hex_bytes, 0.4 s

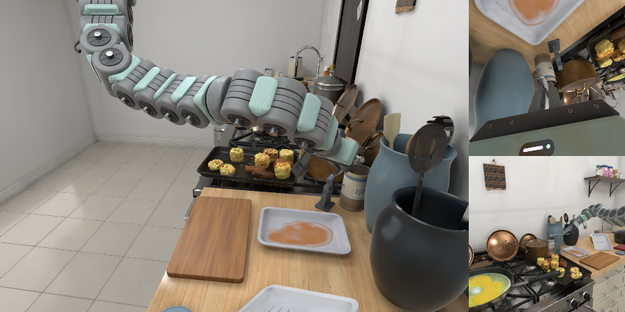R 272 328 636, 53 64 55, -72 0 69, 10. Base. Camera 503, 0 43 90, 100 0 0

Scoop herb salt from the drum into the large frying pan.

6938B696082B5DA82DFF5800800800
